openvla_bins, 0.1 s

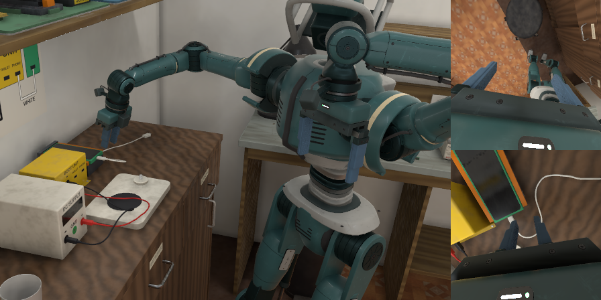R -362 -26 1467, -29 81 51, 44 -36 82, 32. L 179 19 832, -6 90 43, -55 -39 74, 110. Base. Camera 713, 6 -90 -43

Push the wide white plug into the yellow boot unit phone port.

131 124 135 127 140 135 75 128 128 128 128 128 128 255 128 128 128
